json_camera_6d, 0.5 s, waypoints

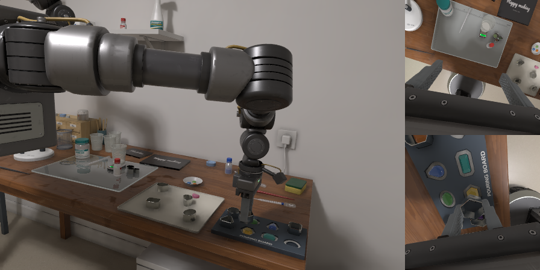R 125 225 784, -7 97 22, -40 18 -90, 37. L -468 -209 1004, 2 89 46, 96 12 -26, 110. Base. Camera 1209, 6 -97 -22
{"right": {"position": [0.125, 0.225, 0.784], "rotation": [0.915, 0.146, -0.377, -0.399, 0.177, -0.900], "gripper": 0.037}, "left": {"position": [-0.468, -0.209, 1.004], "rotation": [0.285, -0.443, 0.850, 0.958, 0.118, -0.260], "gripper": 0.110}, "base": [0.000, 0.000, 0.000]}

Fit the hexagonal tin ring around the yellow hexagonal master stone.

{"right": {"position": [0.132, 0.229, 0.778], "rotation": [0.916, 0.142, -0.376, -0.398, 0.177, -0.900], "gripper": 0.034}, "left": {"position": [-0.469, -0.209, 1.005], "rotation": [0.285, -0.440, 0.852, 0.958, 0.119, -0.259], "gripper": 0.110}, "base": [0.000, 0.000, -0.001]}
